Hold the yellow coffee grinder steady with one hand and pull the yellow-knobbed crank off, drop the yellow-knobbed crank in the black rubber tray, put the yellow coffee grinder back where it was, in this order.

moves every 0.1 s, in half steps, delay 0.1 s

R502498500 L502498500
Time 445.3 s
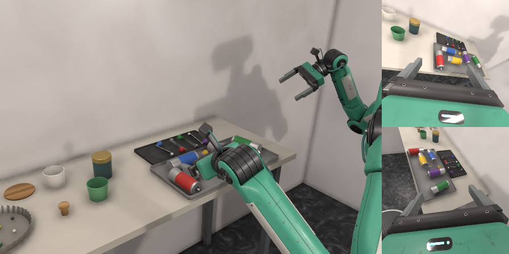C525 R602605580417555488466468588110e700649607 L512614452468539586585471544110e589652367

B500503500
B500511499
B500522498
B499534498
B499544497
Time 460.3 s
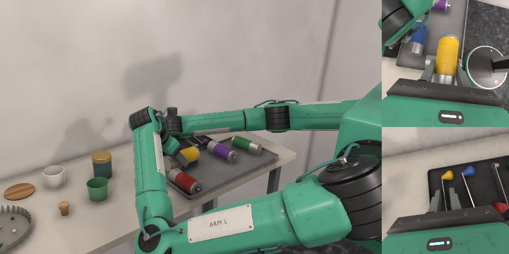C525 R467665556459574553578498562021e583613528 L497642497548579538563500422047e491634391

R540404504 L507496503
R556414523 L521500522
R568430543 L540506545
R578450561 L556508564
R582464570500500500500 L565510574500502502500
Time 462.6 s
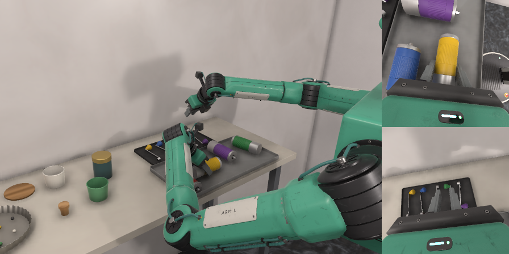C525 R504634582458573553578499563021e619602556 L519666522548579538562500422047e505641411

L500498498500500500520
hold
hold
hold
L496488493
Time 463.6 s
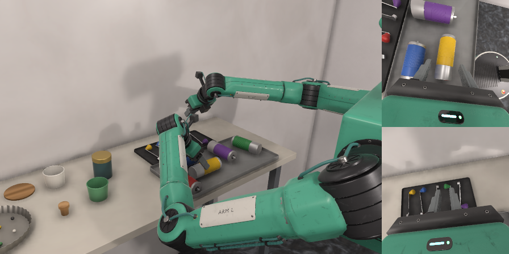C525 R504634582458573553578499563021e620602556 L514655518547579538562500422067e501638409

L480420484e479464507
L487430486e483468508
L492452490e490478508
L497476495
hold
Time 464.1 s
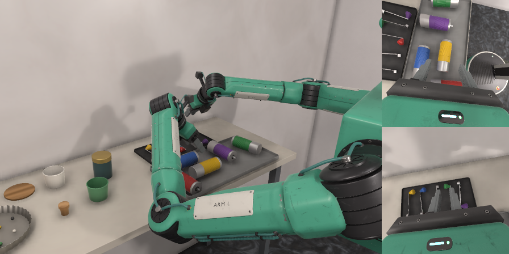C525 R504634582458573553578499563021e620602555 L510638515547579538562500422067e496630409

L502498498
hold
hold
hold
L499500496
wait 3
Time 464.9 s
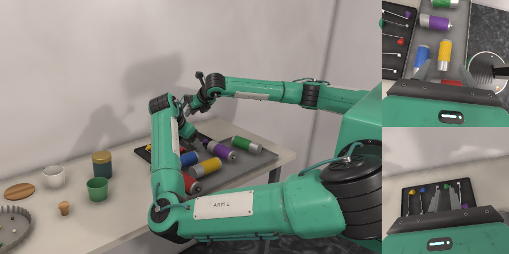C525 R504634582458573553578499563021e620602556 L509638515548579538562500422067e496630408

hold
hold
hold
hold
hold
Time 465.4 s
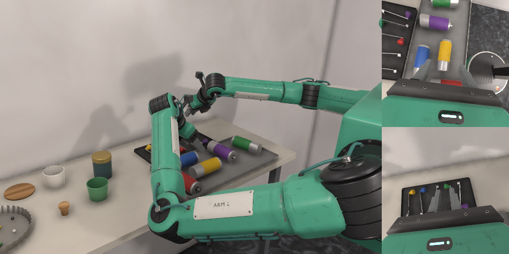C525 R504634582458573553578499563021e620602556 L509638515548579538562500422067e496630408

hold
hold
hold
hold
hold
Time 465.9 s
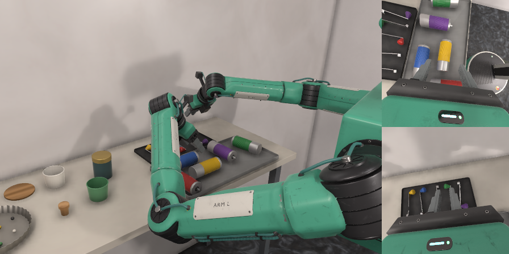C525 R504634582458573553578499563021e620602556 L509638515548579538562500422067e496630408

done
